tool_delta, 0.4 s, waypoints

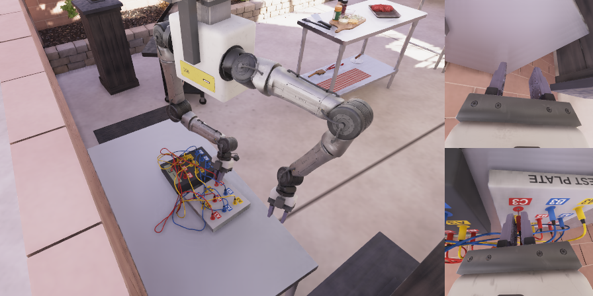R -40 1094 957, -27 88 -40, 82 0 -57, 11. L 194 992 668, -23 89 -39, 86 0 -52, 44. Base. Camera 1163, -1 68 73, 100 2 0

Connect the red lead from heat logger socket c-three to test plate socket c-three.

R504500507500501500489 L500500500500500500500 B500500500
